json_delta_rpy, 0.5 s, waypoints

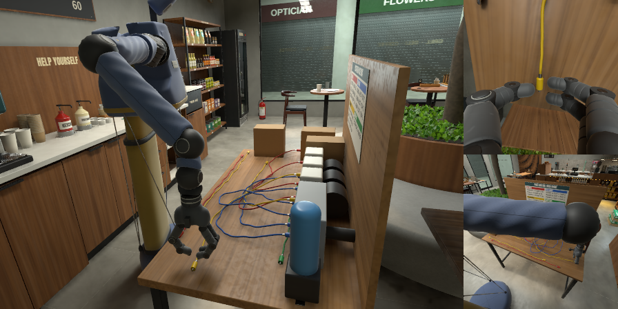R 368 -1013 45, -2 -7 -100, 99 -14 -2, 19, tips 0 -22 159, 15 20 160, -15 20 160. Base. Camera 543 -1743 637, -5 94 -34, 100 4 -5

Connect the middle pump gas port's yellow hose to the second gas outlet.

{"arm": {"position": {"x": -3.6, "y": 1.2, "z": -42.8}, "rotation": {"roll": 0.2, "pitch": 0.2, "yaw": 10.9}, "grip": 0.13, "thumb": {"thumb_x": 0.0, "thumb_y": -0.5, "thumb_z": 0.1}, "index": {"index_x": 0.0, "index_y": 0.0, "index_z": 0.2}, "middle": {"middle_x": 0.0, "middle_y": 0.6, "middle_z": 0.2}}}
